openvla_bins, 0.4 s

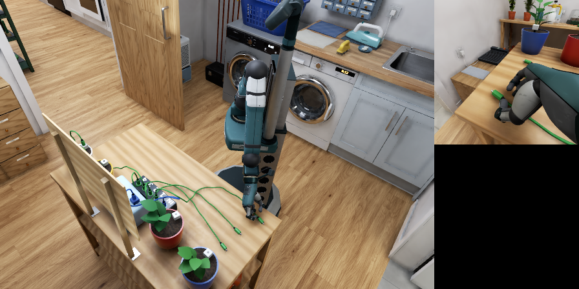R 171 296 1185, 43 85 29, -63 52 -58, 13, tips 17 27 106, 17 67 108, 6 43 74. Base. Camera 1038, 4 -73 -69

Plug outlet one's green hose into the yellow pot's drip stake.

134 145 131 129 126 126 16 128 132 128 128 124 128 128 128 128 128 128 128
